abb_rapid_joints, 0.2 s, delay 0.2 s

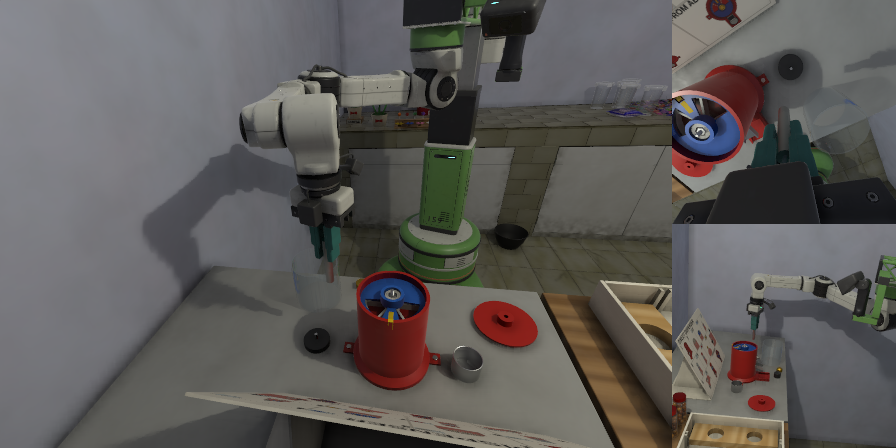R joints 36 95 -93 62 -84 90 -153, 935 -22 219, 0 0 -100, -2 -100 0, 15. Torso joints 407. Base. Camera 1300 225 536, -73 -45 -51, -48 87 -7
MoveAbsJ [36.3,95.3,-93.0,62.2,-84.1,89.9,-153.3], vmax, fine, tool0;
g_MoveTo 14.8;
Set_torso [407.4];
Set_base [0.0,0.0,0.0];

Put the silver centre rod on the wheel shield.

MoveAbsJ [31.2,99.6,-90.1,66.9,-81.2,93.9,-156.9], vmax, fine, tool0;
g_MoveTo 0.0;
Set_base [0.0,-0.1,0.0];
